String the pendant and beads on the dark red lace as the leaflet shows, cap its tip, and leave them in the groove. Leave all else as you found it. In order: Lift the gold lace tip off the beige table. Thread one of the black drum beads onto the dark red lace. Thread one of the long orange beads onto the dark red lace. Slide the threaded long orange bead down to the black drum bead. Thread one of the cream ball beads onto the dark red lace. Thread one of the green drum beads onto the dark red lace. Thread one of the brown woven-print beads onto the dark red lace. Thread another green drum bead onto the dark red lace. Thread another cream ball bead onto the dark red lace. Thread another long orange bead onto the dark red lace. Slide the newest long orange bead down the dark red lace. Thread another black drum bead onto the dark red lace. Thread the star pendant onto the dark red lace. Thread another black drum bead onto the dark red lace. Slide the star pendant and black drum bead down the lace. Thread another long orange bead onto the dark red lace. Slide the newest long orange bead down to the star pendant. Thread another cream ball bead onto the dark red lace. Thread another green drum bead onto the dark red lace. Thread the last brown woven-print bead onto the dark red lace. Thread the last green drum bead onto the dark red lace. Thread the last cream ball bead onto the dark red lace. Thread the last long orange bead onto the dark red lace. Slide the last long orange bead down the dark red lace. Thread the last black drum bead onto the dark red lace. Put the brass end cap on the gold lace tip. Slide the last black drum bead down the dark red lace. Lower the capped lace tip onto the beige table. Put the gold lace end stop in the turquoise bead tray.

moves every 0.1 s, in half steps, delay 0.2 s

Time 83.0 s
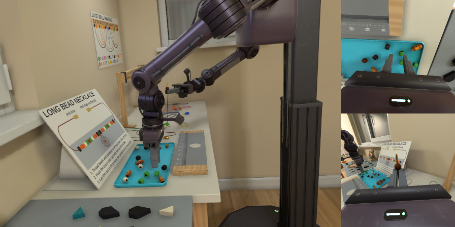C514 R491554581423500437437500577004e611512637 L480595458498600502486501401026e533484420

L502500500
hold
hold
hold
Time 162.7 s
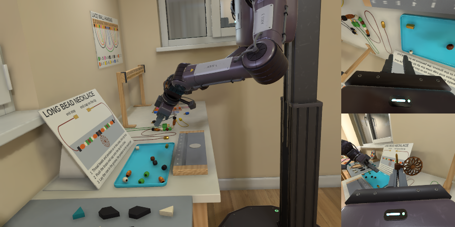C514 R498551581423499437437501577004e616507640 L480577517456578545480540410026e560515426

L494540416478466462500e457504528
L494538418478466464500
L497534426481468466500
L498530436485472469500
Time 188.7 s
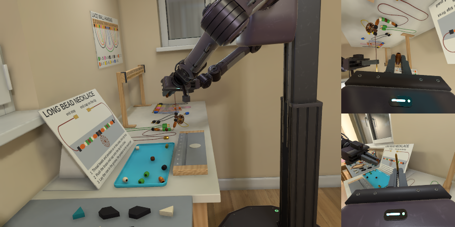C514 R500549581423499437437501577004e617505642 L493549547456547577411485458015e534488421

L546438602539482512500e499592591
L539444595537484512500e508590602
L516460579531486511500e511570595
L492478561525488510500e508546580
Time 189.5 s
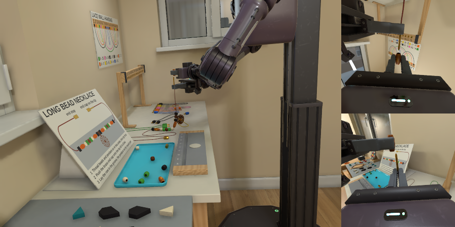C514 R500549581422499437437501577004e617505641 L501531583437501578422499437015e535518454

hold
hold
hold
hold
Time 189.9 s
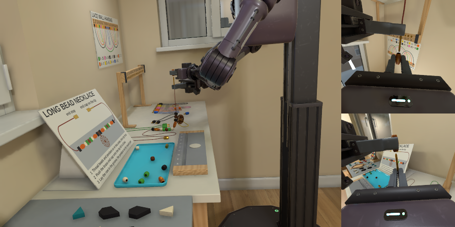C514 R500549581423499437437501577004e617505641 L500531583436500577423500436015e535519456

L502498496
L500498496
hold
hold
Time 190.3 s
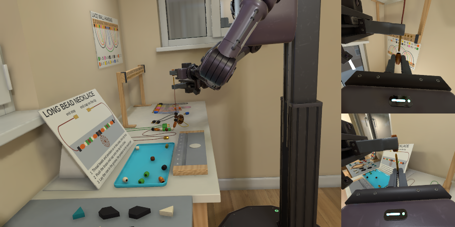C514 R500549581423499437437501577004e617505641 L500531583436500577423500436015e535519456

hold
hold
hold
hold
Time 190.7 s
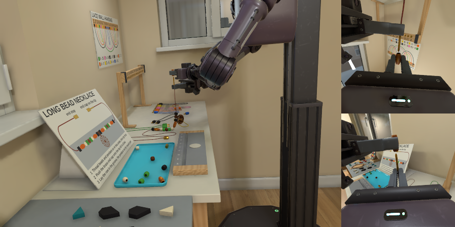C514 R500549581423499437437501577004e617505641 L500531583436500577423500436015e535518456

hold
hold
L504504498
L506510497
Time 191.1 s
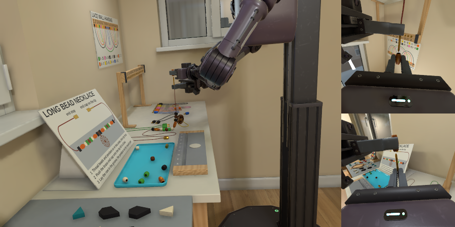C514 R500549581423499437437501577004e617505641 L500531583436500577423500436015e535518456

L506512497
L504514498
L502514496
L502510496
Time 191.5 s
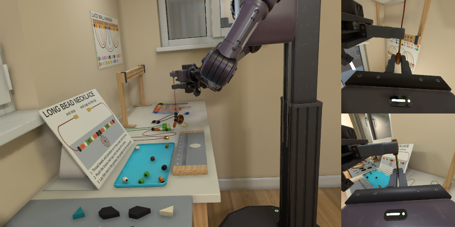C514 R500549581423499437437501577004e617505641 L501533583436500577423500436015e536519456

L502506498
hold
hold
hold
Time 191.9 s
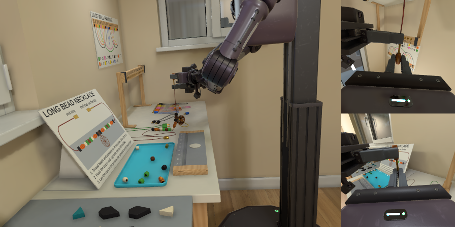C514 R500549581423499437437501577004e617505641 L501536583436500577423500436015e537520457

L502498498500500502510
L502498498500500502506
hold
hold
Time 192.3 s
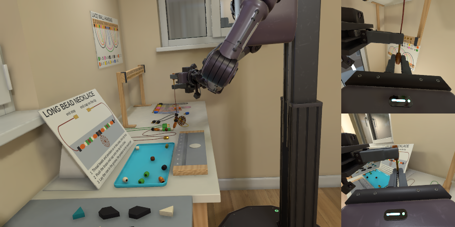C514 R500549581423499437437501577004e617505641 L501536583436500577423499436015e537520457

L502498498500500500475
hold
hold
hold
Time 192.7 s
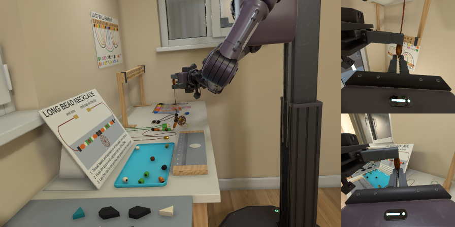C514 R500549581423499437437501577004e617505641 L501536583436500577423499436004e537520457

hold
hold
R502498498500500500510
R502498498500500500509
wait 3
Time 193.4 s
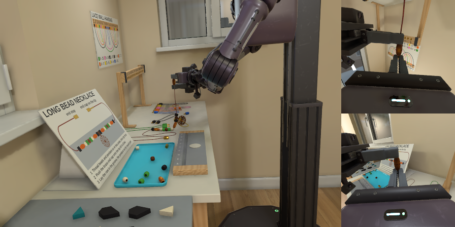C514 R500549581422499437437501578004e617505641 L501536583436500577423499436003e537520457

hold
hold
hold
hold
hold
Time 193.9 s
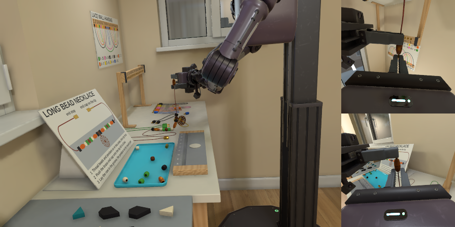C514 R500549581422499437437501578013e617505641 L501536583436500577423499436003e537520457

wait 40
R502502498
R502512498502500500500
R502526498504500496500e497512492
R500548498507500491500
R498570498511500489500
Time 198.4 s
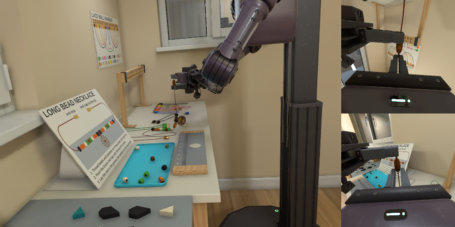C514 R500550581423500437437501577013e617505641 L501536583436500577423499436003e537520457

R496590500513500487500
R498596504513500485500
R513574515511500487500
R533544525507500491512
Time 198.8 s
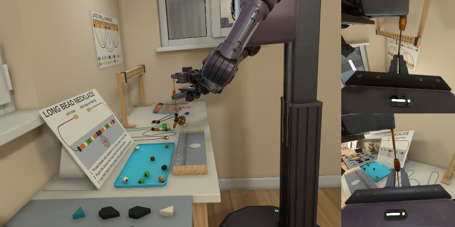C514 R499565581423510437437501578013e613510639 L501536583436500577423499436003e537520457

R549520533
R552504535
R539498524
R523498514
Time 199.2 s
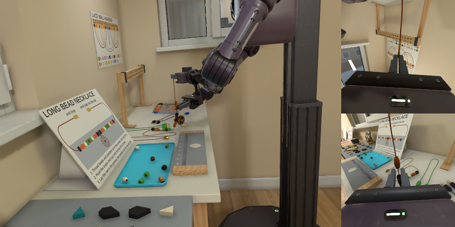C514 R505577586424519438437501578013e614508640 L500536583437500577423499437003e537520457

hold
R502498500
hold
hold
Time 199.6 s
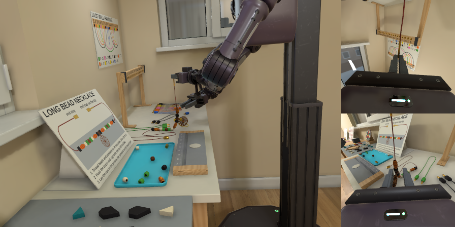C514 R511577591424519438437501578025e617505642 L501536583436500577423499436003e537520457

hold
hold
hold
hold
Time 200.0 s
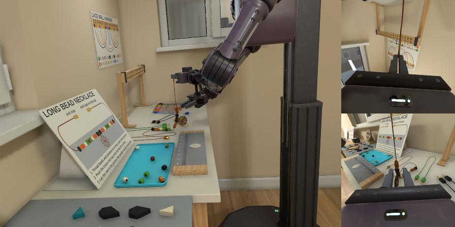C514 R511577591424519438437501578025e617505642 L501536583436500577423499436003e537520457

R500486498498500502500
R500470496496500504500
R499446492495500509500e514488503
R495422488491500511500e518482504
